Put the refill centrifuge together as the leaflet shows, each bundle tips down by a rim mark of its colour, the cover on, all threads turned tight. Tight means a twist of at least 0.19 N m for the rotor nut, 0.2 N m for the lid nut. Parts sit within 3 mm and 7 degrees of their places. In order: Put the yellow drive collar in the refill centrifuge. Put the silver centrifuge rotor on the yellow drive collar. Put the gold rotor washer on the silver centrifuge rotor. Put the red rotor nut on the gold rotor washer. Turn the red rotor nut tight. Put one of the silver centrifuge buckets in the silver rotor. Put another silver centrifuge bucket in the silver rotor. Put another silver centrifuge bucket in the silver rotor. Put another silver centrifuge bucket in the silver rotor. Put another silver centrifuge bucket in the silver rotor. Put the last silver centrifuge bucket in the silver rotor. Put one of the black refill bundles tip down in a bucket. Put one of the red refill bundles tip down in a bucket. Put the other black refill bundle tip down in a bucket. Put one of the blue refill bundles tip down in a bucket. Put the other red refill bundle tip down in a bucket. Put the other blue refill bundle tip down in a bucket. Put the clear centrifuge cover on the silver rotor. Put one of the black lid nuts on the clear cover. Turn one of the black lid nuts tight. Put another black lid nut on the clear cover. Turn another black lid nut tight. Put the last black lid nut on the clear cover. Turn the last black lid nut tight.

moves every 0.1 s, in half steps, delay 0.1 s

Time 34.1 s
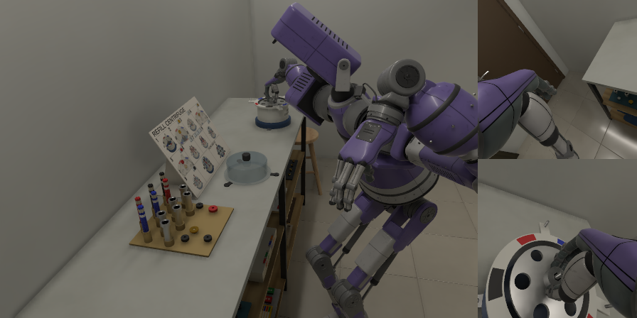C527 R529649719500600500434500575028t515524624i523567625m506568625r490543556e572628639 L547597406500600500575500566096t515512623i521394624m504394625r487393622e620597403

hold
R500498500
hold
hold
hold
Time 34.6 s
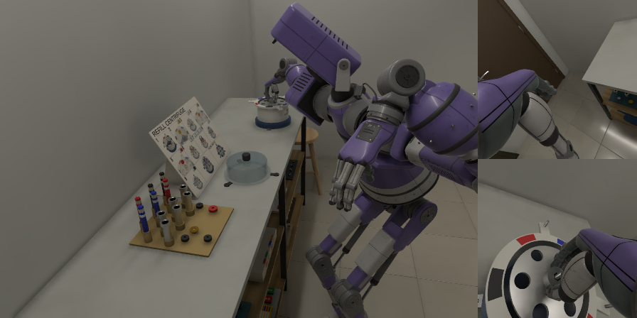C527 R529649719500600500434500575028t515524624i523567625m506568625r490543556e572628639 L547597406500600500575500566096t515512623i521394624m504394625r487393622e620597403

R500500500t502518495i499491497m500492497
Rt500507499i500496499m500497499
Rt500499500i500501500m500501500
Rt500499500m500501500
Rt500499500i499502500m500502500
Rt500498500i500502500m500502500
Rt500497500i500503500m500503500
hold
Rt500499500i500502500m500502500r500498504
Ri500502500r500499505
R500498500t500501500r500499505
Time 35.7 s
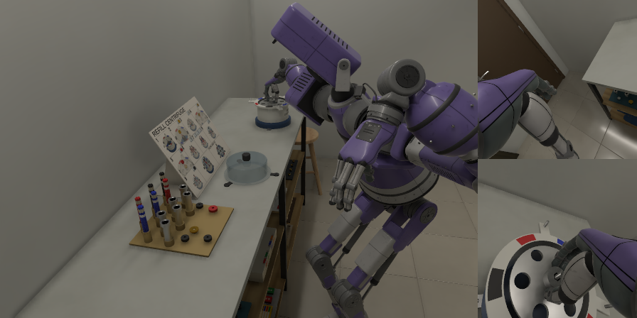C527 R529649719500600500434500575038t515519625i523572625m506573625r490542556e572628639 L547597406500600500575500566096t515512623i521394624m504394625r487393622e620597403

R502484499i501501500r500499506
R500468497
R499454498r500499504
R500448500
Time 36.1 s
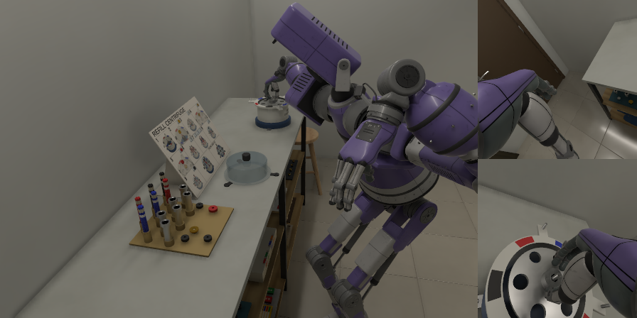C527 R529646719500600500434500575038t515520624i524573625m506573625r490541564e572626640 L547597406500600500575500566096t515512623i521394624m504394625r487393622e620597403

R500454500
R500464500
R500480500
hold
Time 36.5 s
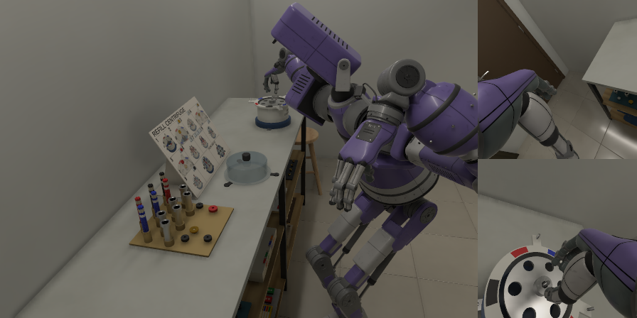C527 R529636719500600500434500575038t515520625i524573625m506573625r490540566e571621641 L547597406500600500575500566096t515512623i521394624m504394625r487393622e620597403

hold
hold
B502502500
B505507500
B508512500
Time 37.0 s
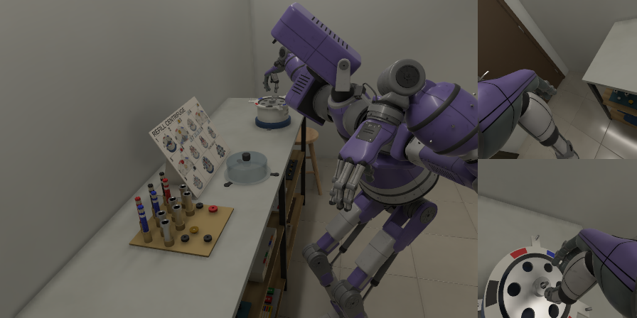C527 R529636719500600500434500575038t515520625i524573625m506573625r490540566e571621641 L547597406500600500575500566096t515512623i521394624m504394625r487393622e619597402

B511517500
B515522500
B518526500
B520529500
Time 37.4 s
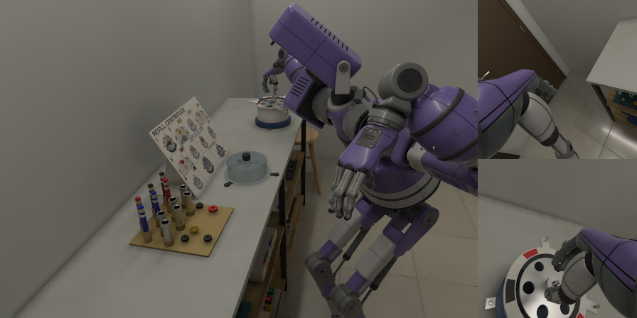C527 R527636712500600500434500575038t515520625i524573625m506573625r490540566e569621633 L545597400500600500575500566096t515512623i521394624m504394625r487393622e617597394

B522531500
B524534500
B524535500
B525536500
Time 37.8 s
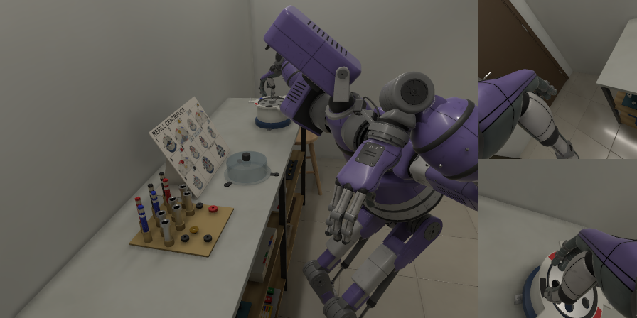C527 R523635697500600500434500575038t515520624i524573625m506573625r490540566e564621617 L540597384500600500575500566096t515512623i521394624m504394625r487393622e612597378

B525537500
B524535500
B524534500
B522532501
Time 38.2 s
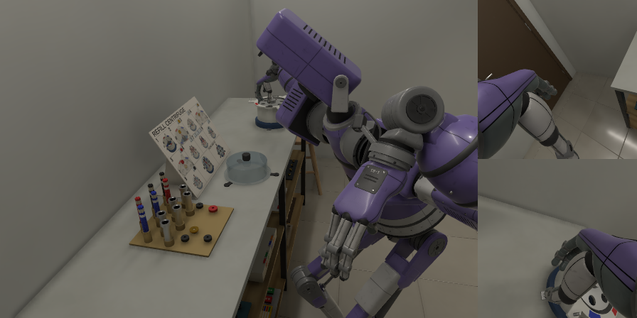C527 R517635676500600500434500575038t515520625i524573625m506573625r490540566e558621599 L534597363500600500575500566096t515512623i521394624m504394625r487393622e607597360

B520529501
B518526500
B515521499
B512516500
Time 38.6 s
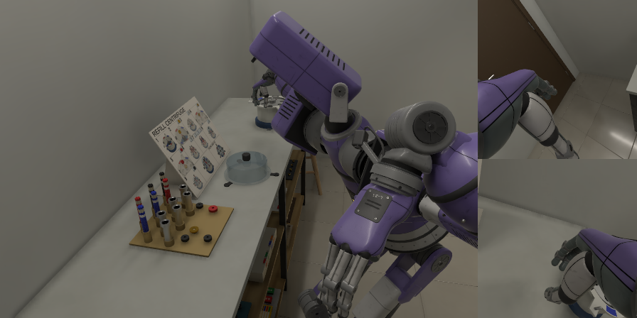C527 R512635660500600500434500575038t515520624i524573625m506573625r490540566e554621583 L530597348500600500575500566096t515512623i521394624m504394625r487393622e603597344

B509512500
B505507500
hold
hold
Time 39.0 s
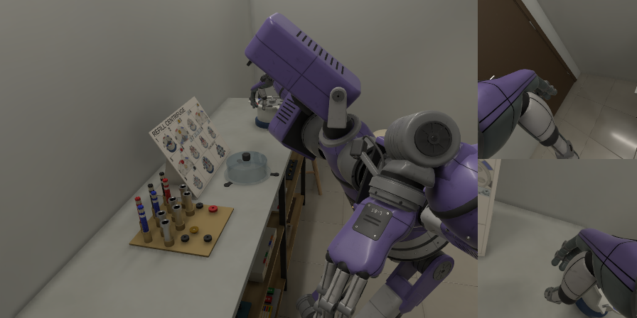C527 R510635654500600500434500575038t515520625i524573625m506573625r490540566e552621577 L527597341500600500575500566096t515512623i521394624m504394625r487393622e600597338

hold
hold
hold
R483502473500502500500
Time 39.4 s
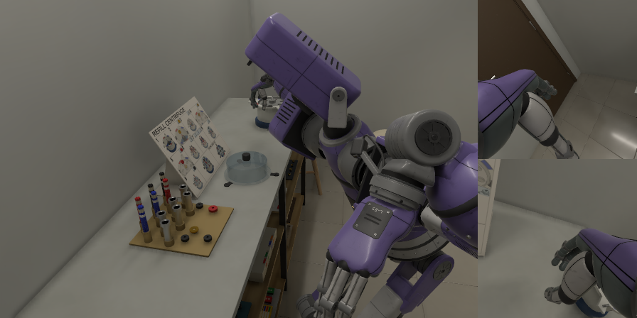C527 R510636654500600500434500575038t515520624i524573625m506573625r490540566e552621577 L528597342500600500575500566096t515512623i521394624m504394625r487393622e600597338

R464508444500504500500
R452510423500506500500
R446510412500508500500
R441512406498508501500
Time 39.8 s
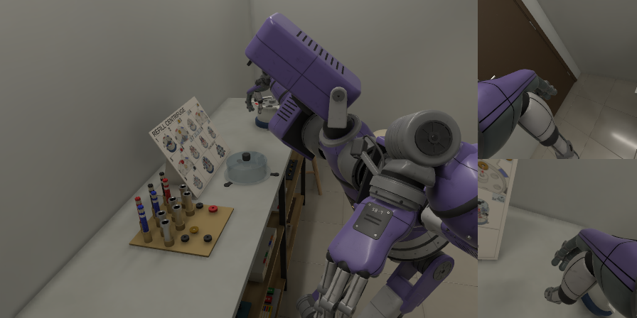C527 R503637644500600500436500577038t515520624i524573625m506573625r490540566e554628574 L528597341500600500575500566096t515512623i521394624m504394625r487393622e600597338

R442512408497506500500
R445512408497506500500
R446512405498506501500
R447510404498506501500
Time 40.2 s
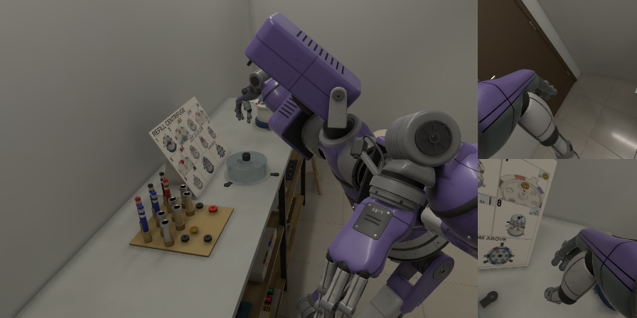C527 R491639623500600501441500580038t515520624i524573625m506573625r490540566e554636570 L528597341500600500575500566096t515512623i521394624m504394625r487393622e600597338

R448512405497508500500
R449512402497508500500e483502501
R451510403497508500500e495480512
R454510403500506500500e501458523
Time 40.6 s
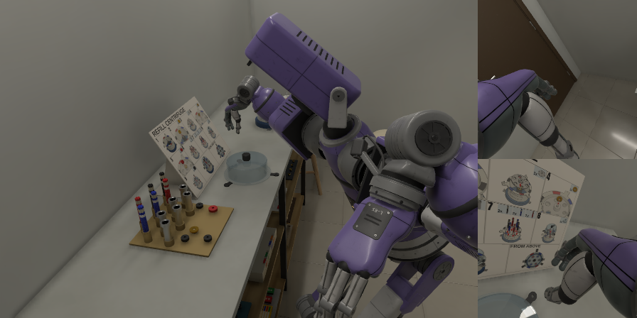C527 R479641602500600501445499584038t515520624i524573625m506573625r490540566e551639569 L528597341500600500575500566096t515512623i521394624m504394625r487393622e600597338

R455510400500506500500e494440531
R456512399497506500500e477434532
R459512396497508500500e456434528
R462512397497508500500e441440523
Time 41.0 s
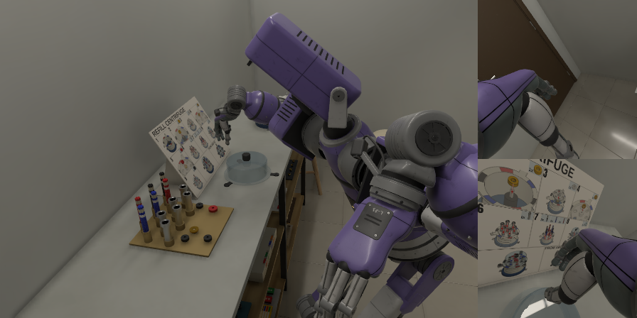C527 R470644581500600501450499586038t515520624i524573625m506573625r490540566e549627575 L528597341500600500575500566096t515512623i521394624m504394625r487393622e600597338

R465512400497506500500e425452512
R467512400498506501500e413454504
R468510397498508501500
R472508396499508498500
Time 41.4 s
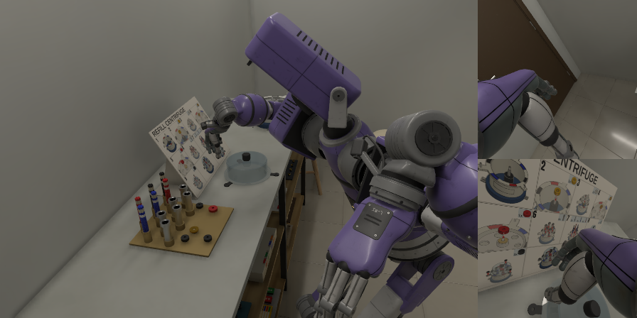C527 R463646561500600500454500589038t515520624i524573625m506573625r490540566e533615578 L528597341500600500575500566096t515512623i521394624m504394625r487393622e600597338

R472508396499508498500
R475510397498508501500
R478510397498506501500
R479510396497506500500
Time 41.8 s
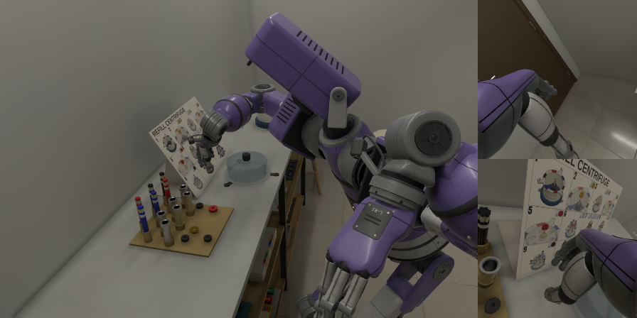C527 R456649535500600501460499592038t515520625i524573625m506573625r490540566e508599573 L528597341500600500575500566096t515512623i521394624m504394625r487393622e600597338

R479510396499508498500
R481510392499508498500
R481510392498506501500e417448392
R482512393498506501500e429464391
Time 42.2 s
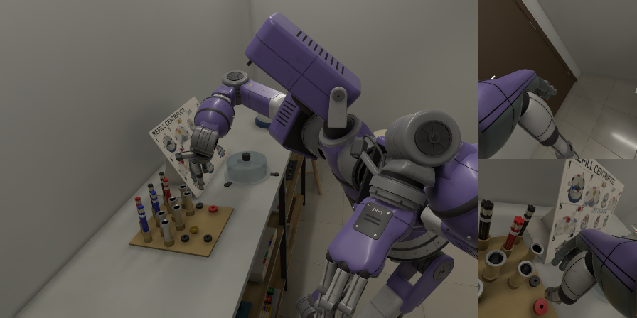C527 R451651512501600501465499594038t515520625i524573625m506573625r490540566e485583554 L528597341500600500575500566096t515512623i521394624m504394625r487393622e600597338

R486518398497508500500e441484396
R487538412497506500500e451508408
R490556434500504500500e460532429
R495562465e474540459
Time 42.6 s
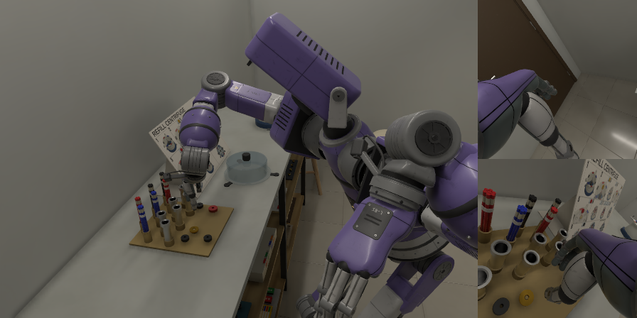C527 R448656490500600500471500596038t515520625i524573625m506573625r490540566e471579531 L528597341500600500575500566096t515512623i521394624m504394625r487393622e600597338

R498550491e489530486
R500530500e496518501
hold
hold
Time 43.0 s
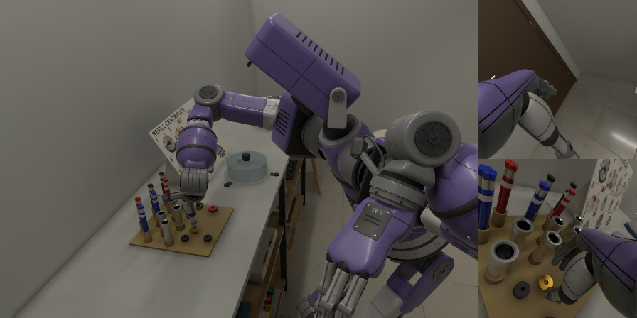C527 R447667485500600501471499596038t515520625i524573625m506573625r490540566e467586525 L528597341500600500575500566096t515512623i521394624m504394625r487393622e600597338

hold
R501518504
R499536506498500501500
R500542503
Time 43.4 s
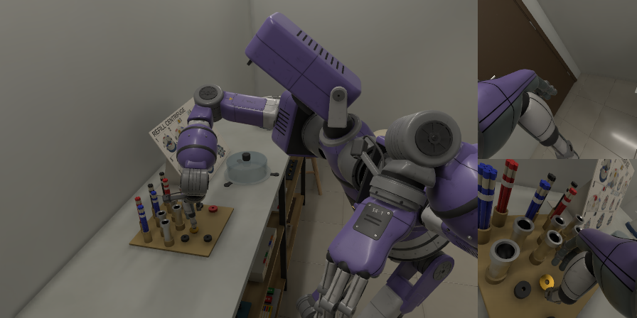C527 R447669485500600500471500596038t515520625i524573625m506573625r490540566e467587525 L528597341500600500575500566096t515512623i521394624m504394625r487393622e601596338

R500536500
R500520500
hold
hold
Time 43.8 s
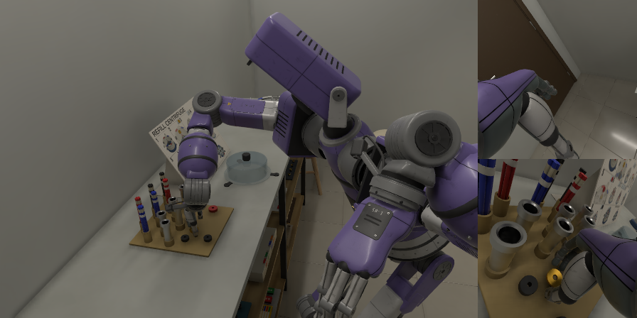C527 R447676486500600500471500596038t515520625i524573625m506573625r490540566e466591524 L528597341500600500575500566096t515512623i521394624m504394625r487393622e601596338

hold
Rt500506500i500495500m500495500
hold
Rt500505500i500495500m500495500
Rt500505500i500495500m500495500
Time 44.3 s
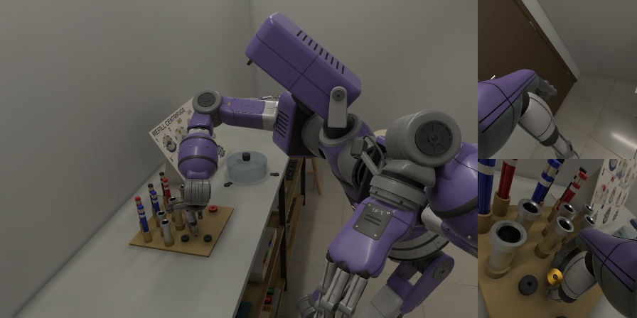C527 R447676486500600500471500596030t515524625i524570625m506569625r490540566e466591524 L528597341500600500575500566096t515512623i521394624m504394625r487393622e601596338

Rt500500499i500495500m500495500
Rt500499500i500495500m500495500
Rt500504499i499499499m500499499
Rt501511498i499499499m500499499r500500498
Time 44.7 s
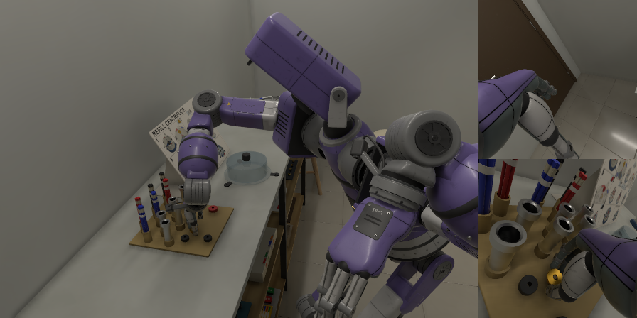C527 R447676486500600500471500596025t515524624i524565626m506565626r490540566e466591524 L528597341500600500575500566096t515512623i521394624m504394625r487393622e601596338

Rt501513497i499498499m500498498r500500497
Rt501510498r500500497
Ri500496499r500500497
Rm500496499r500500497
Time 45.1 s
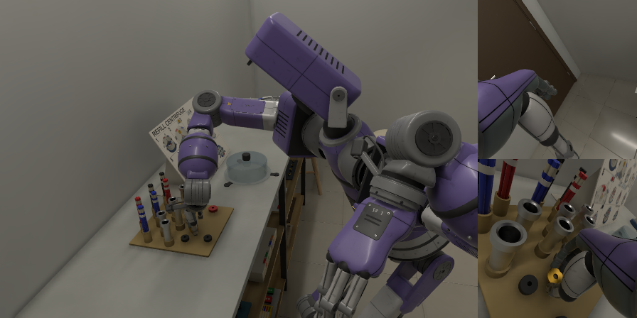C527 R447676486500600500471500596023t515527624i524566625m506566625r490540563e466591524 L528597341500600500575500566096t515512623i521394624m504394625r487393622e601596338

hold
Ri499496499r500501497
hold
R498482501
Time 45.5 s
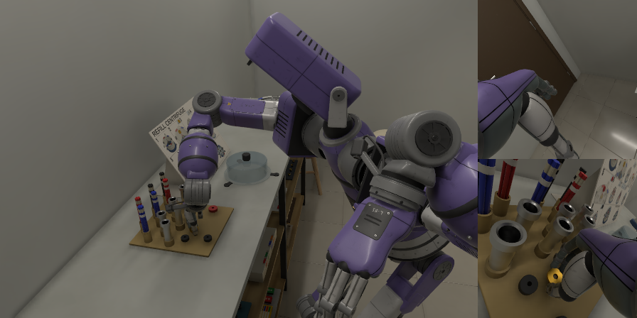C527 R447676486500600500471500596023t515527624i524566625m506565625r490540560e466591524 L528597341500600500575500566096t515512623i521394624m504394625r487393622e601596338

R498450501t500509498r500501498
R500424500
R500410500e515458519
R500414500r500501499e516460520
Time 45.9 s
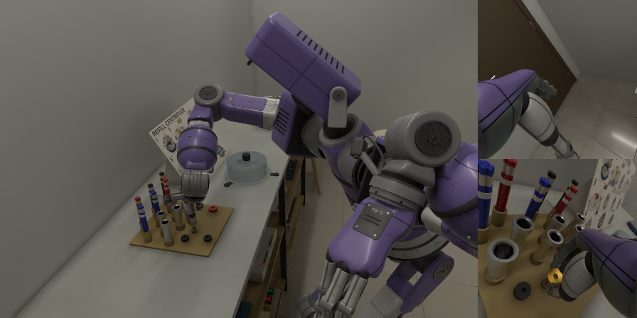C527 R447666486499600500471500596023t515527624i524566625m506565625r490542557e468585526 L528597341500600500575500566096t515512623i521394624m504394625r487393622e601596338

R500430500e513468513
R500458500
R499482498
R500498500
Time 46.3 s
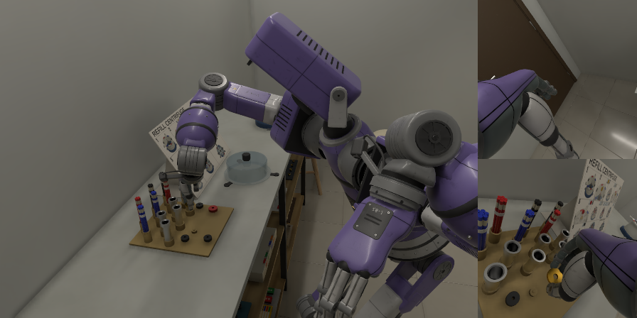C527 R447651486499600499471500596023t515527624i524566625m506565625r490543556e471578529 L528597341500600500575500566096t515512623i521394624m504394625r487393622e601596338

hold
hold
B499498500
B496495500
B493490500
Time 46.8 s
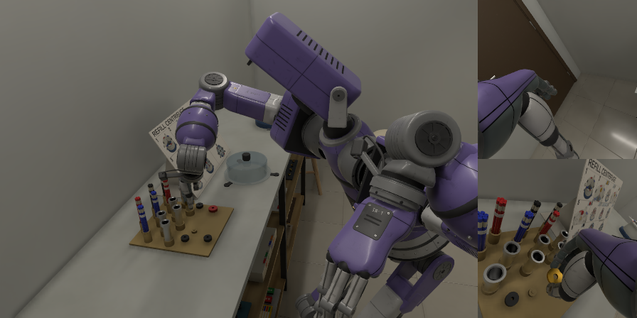C527 R447651486500600500471500596023t515527624i524566625m506565625r490543556e471578530 L528597341500600500575500566096t515512623i521394624m504394625r487393622e601596338

B489484500
B486479500
B482474500
B480471501
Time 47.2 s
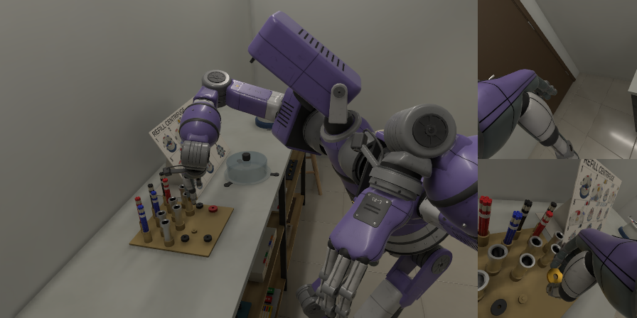C527 R449651493500600500471500596023t515527624i524566625m506565625r490543556e473578537 L530597349500600500575500566096t515512623i521394624m504394625r487393622e603596346

B478468501
B477466500
B476464500
B476465500
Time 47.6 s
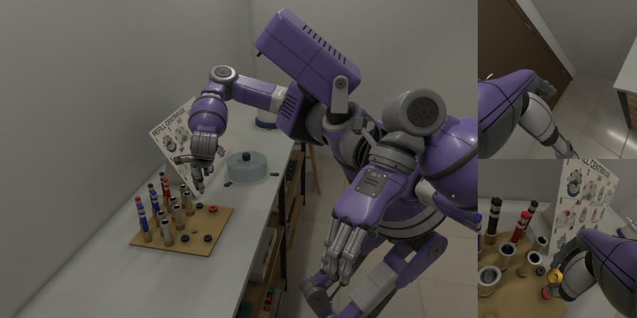C527 R454651509500600500471500596023t515527624i524566625m506565625r490543556e478578553 L535597365500600500575500566096t515512623i521394624m504394625r487393622e608596362

B476465500
B476466500
B478468501
B480471501
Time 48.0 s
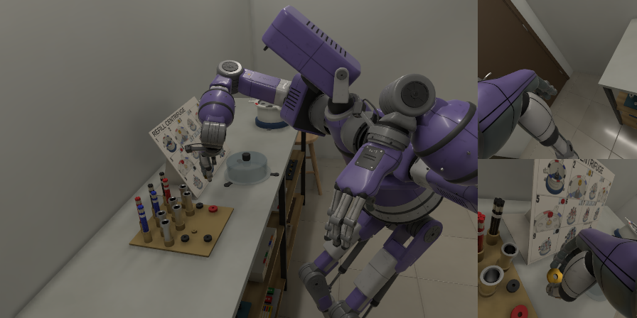C527 R459651528500600500471500596023t515527624i524566625m506565625r490543556e483578571 L540597383500600500575500566096t515512623i521394624m504394625r487393622e613596380

B483475500
B486479500
B489484500
B492489500
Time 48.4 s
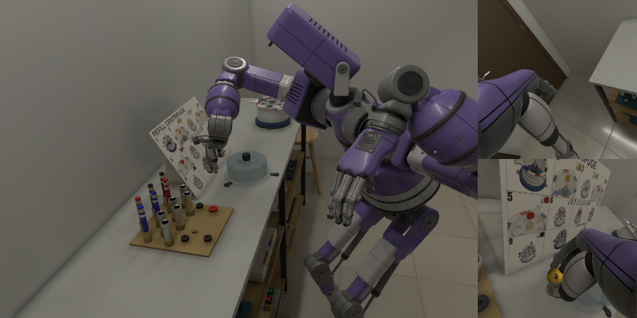C527 R463651541500600500471500596023t515527624i524566625m506565625r490543556e486578584 L544597397500600500575500566096t515512623i521394624m504394625r487393622e617596393

B496494500
hold
hold
hold
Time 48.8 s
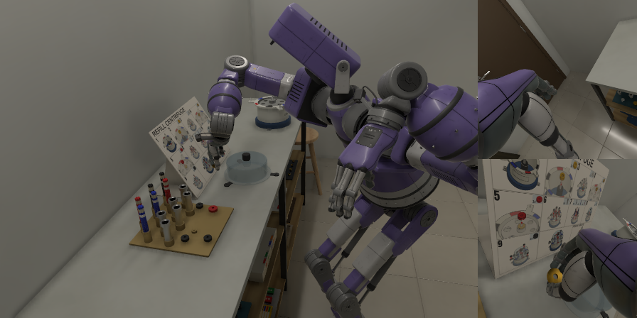C527 R464651545499600500471500596023t515527624i524566625m506565625r490543556e488578588 L545597400500600500575500566096t515512623i521394624m504394625r487393622e618596397

hold
R502500506
R505498532500498500500
R509494565500496500500
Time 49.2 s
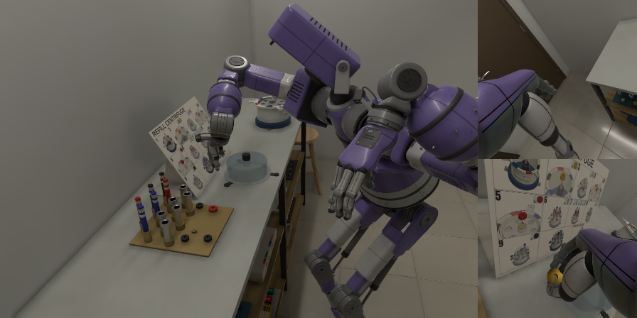C527 R464651545500600500471500596023t515527624i524566625m506565625r490543556e488578588 L545597400500600500575500566096t515512623i521394624m504394625r487393622e618596397

R512492591500494500500e547492583
R515492604500494500500t499508498e563498599
R519490606500494500500e573520605
R520492603502494499500
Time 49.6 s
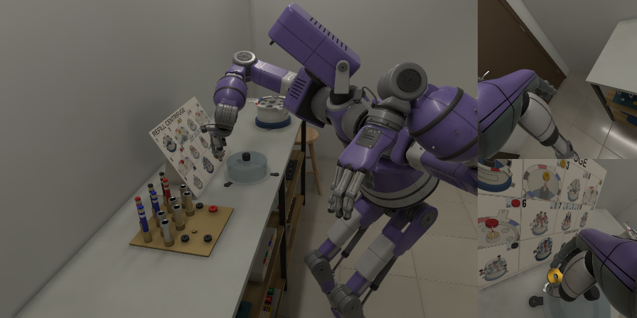C527 R467649563499600499467500594023t515527624i524566625m506565625r490543556e498577606 L545597400500600500575500566096t515512623i521394624m504394625r487393622e618596397

R519492606502494499500
R519492606501494502500
R522492606501494502500
R522492603502494499500e608616556
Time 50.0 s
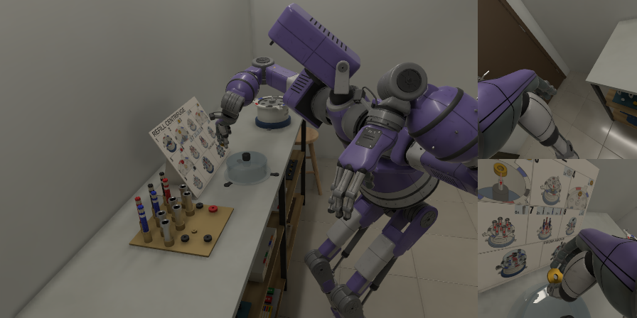C527 R471647586499600499462501593023t514527624i524566625m506566625r490543556e518590627 L545597400500600500575500566096t515512623i521394624m504394625r487393622e618596397

R525494603502494499500e607598536
R528492607503494500500e609578522
R531490611503494500500t501508498m500495498e608564512
R531490607503494500500e599546504
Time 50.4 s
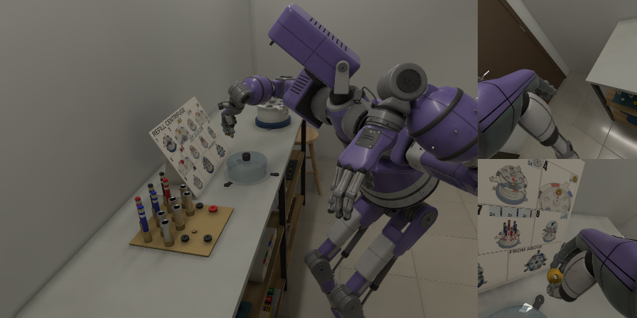C527 R476646609500600499458501591023t514527624i524566625m506566625r490543556e542612636 L545597400500600500575500566096t515512623i521394624m504394625r487393622e618597397

R532492606503494500500e594522501
R534490604503494500500e584516496
R536490605503494500500e575518490
R540490602501494502500e567518487
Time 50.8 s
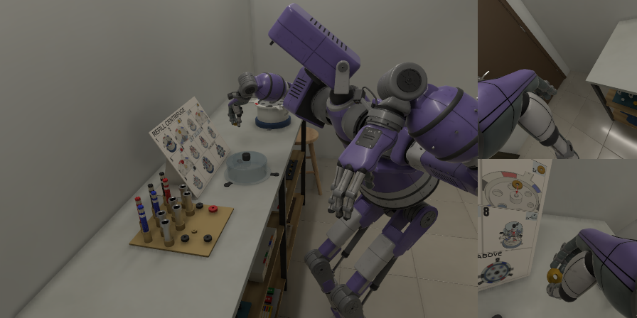C527 R484644632500600499453501588023t514527624i524566625m506565625r490543556e562619636 L545597400500600500575500566096t515512623i521394624m504394625r487393622e618596397

R541490598501494502500
R541492598500494500500
R543492597500494500500
R544492595503494500500
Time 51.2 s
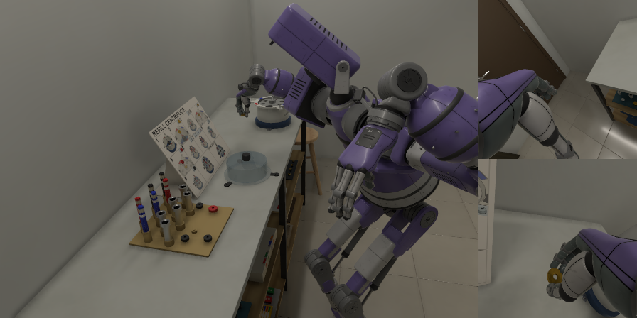C527 R493642654500600499449501586023t514527624i524566625m506565625r490543556e575623634 L545597400500600500575500566096t515512623i521394624m504394625r487393622e618596397

R546492594503494500500
R549492594500494500500
R552490595500492500500e519488498
R552492592503494500500
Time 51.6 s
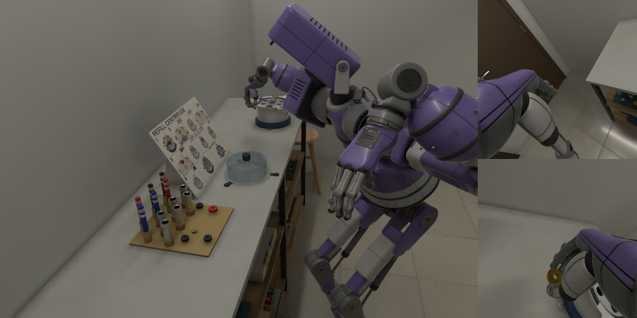C527 R502640673500600499445501584023t514527624i524566625m506565625r490543556e580624632 L545597400500600500575500566096t515512623i521394624m504394625r487393622e618596397

R556492594503494500500
R553492591502494499500
R553492591502494499500
R554492588503494500500
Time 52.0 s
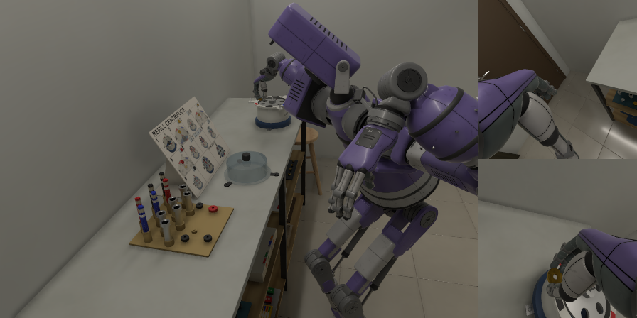C527 R515638696500600499441501581023t514527624i524566625m506565625r490543556e581620633 L545597400500600500575500566096t515512623i521394624m504394625r487393622e618596397

R554494588503494500500
R549498582502494499500t502508498
R534512557
R518522532502498499500
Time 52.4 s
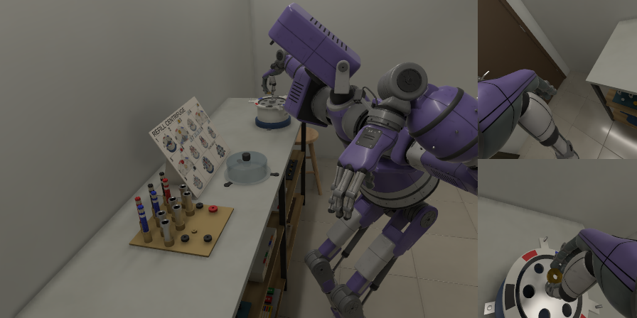C527 R527637715500600499437501578023t515527624i524566625m506565625r490543556e575613636 L545597400500600500575500566096t515512623i521394624m504394625r487393622e618596397

R507516515
hold
R499502498
Rt499508499
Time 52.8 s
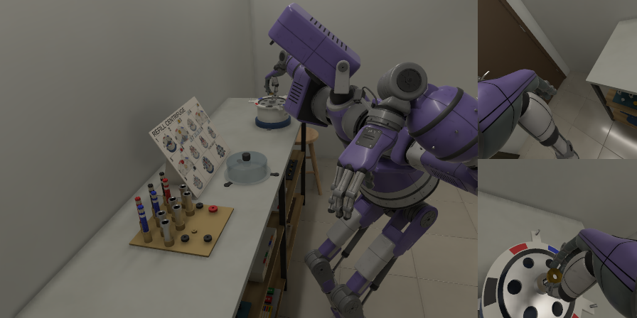C527 R530640720500600500436501577023t516527624i524566625m506565625r490543556e572612637 L545597400500600500575500566096t515512623i521394624m504394625r487393622e618596397

R500500500
hold
R500504500
R499508498
